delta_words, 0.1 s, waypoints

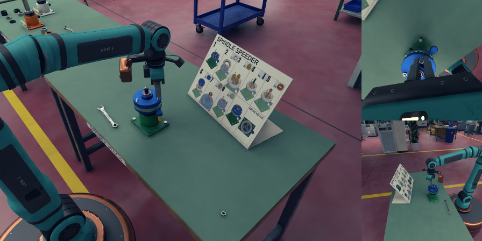R -90 620 860, 0 100 0, 13 0 -99, 12. Camera 789, 0 66 75, 100 1 0

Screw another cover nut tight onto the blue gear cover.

R down 8 near 1 close 3
